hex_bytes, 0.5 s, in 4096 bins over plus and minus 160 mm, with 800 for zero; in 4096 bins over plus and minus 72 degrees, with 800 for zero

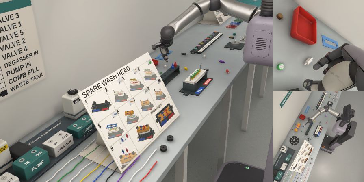R 128 628 1601, 18 98 4, -23 0 97, 13, tips 12 21 104, 13 57 106, 5 36 62, -8 34 55. Base. Camera 711, -2 45 89, 100 5 0

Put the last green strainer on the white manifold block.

88A7E88AC800800800D74800800800800800800800800800800800800800800800
